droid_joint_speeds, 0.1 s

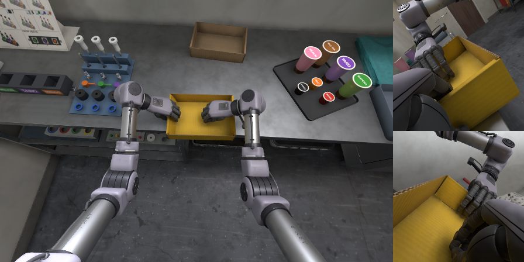R joints 31 -6 70 53 -94 -80, 548 -36 852, 1 36 -93, -1 93 36, 0, tips 16 50 119, 22 59 125, 5 58 124, -12 59 121, -31 60 110. L joints 30 3 77 52 -100 -77, 543 140 858, 0 -21 -98, -2 98 -21, 20, tips 15 -38 121, 23 -72 125, 5 -73 126, -13 -73 122, -33 -70 109. Torso joints 476. Base. Head 3 69. Camera 217 2 1563, 36 2 -93, 6 -100 0

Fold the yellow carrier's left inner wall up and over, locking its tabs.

[0.00, 0.01, 0.00, 0.00, 0.00, 0.00, 1.00, 0.004, 0.021, -0.010, -0.005, -0.011, -0.004, 0.000, 0.000, 0.000, 0.000, 0.000, 0.000, 0.000, 0.000, 0.000, 0.02, 0.11, -0.09, 0.32, 0.04, -0.06, 0.99, 0.000, -0.017, -0.010, -0.001, 0.012, -0.005, 0.000, 0.013, -0.003, 0.000, 0.000, 0.000, 0.002, 0.010, 0.001, 0.001, 0.000, 0.000, 0.00, 0.00, 0.00]
